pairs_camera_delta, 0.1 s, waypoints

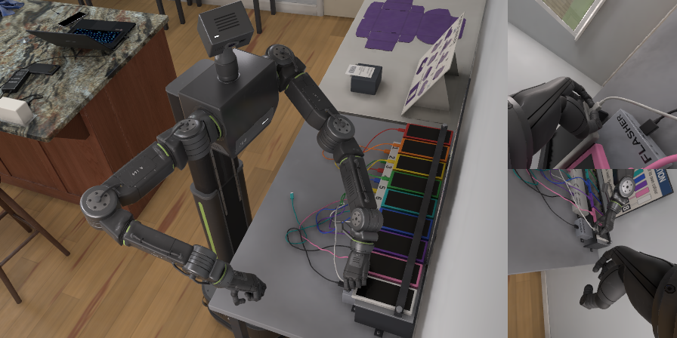R -7 352 1309, 21 88 43, 95 -28 12, 16, tips 14 20 90, 14 59 91, 5 37 62, -8 33 56, -18 33 50. L 282 335 1413, 14 80 59, 46 -58 67, 2, tips 15 -29 90, 16 -48 91, 6 -38 52, -9 -37 47, -18 -35 43. Base. Camera 1370, -11 -69 -71

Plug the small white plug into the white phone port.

R: position x=+1 y=+0 z=+0 rotation rx=+0.7 ry=+0.0 rz=-0.1 grip=-10 thumb thumb_x=+1 thumb_y=+10 thumb_z=-3 index index_x=+1 index_y=-10 index_z=-3 middle middle_x=+0 middle_y=+0 middle_z=-2 ring ring_x=+0 ring_y=+1 ring_z=-2 little little_x=+0 little_y=+0 little_z=+0 | L: position x=+1 y=+2 z=+3 rotation rx=-1.1 ry=-0.1 rz=-0.4 grip=-1 thumb thumb_x=+1 thumb_y=+0 thumb_z=+0 index index_x=+0 index_y=+1 index_z=+0 middle middle_x=+0 middle_y=+0 middle_z=-1 ring ring_x=+0 ring_y=+0 ring_z=-1 little little_x=+0 little_y=+0 little_z=-1 | base forward=+0 left=+0 turn_left=+0.0
